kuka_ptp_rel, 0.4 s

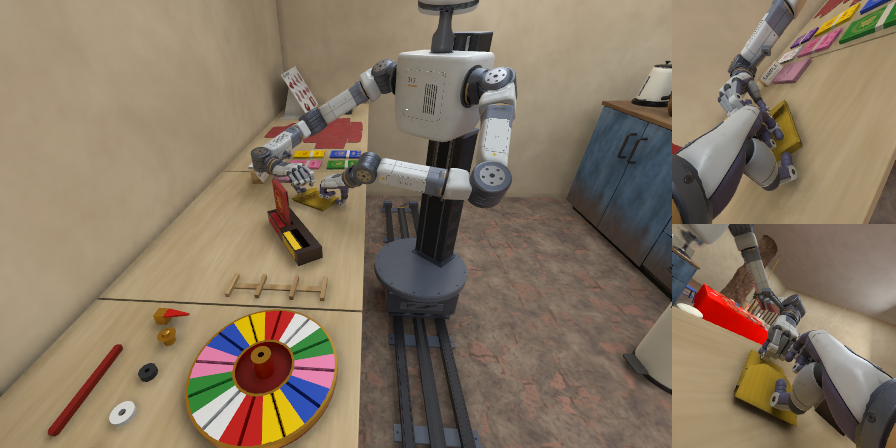R joints 52 37 -59 61 142 -83 -98, 542 -129 39, -15 66 -74, -16 72 68, 17, tips 17 25 106, 17 70 108, 6 44 74, -10 40 66, -21 39 60. L joints 52 28 -69 97 75 -46 -23, 501 -57 6, 5 -25 -97, -20 95 -25, 12, tips 18 -28 106, 17 -66 108, 7 -44 75, -9 -40 66, -21 -39 59. Torso joints 614. Base. Camera 1094 689 525, -53 -65 -54, -76 65 -4

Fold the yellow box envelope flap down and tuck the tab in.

R: PTP_REL {A1 3.34, A2 2.40, A3 -3.61, A4 4.02, A5 -8.83, A6 3.38, A7 4.25}
R: GRIP(18.7)
L: GRIP(12.5)
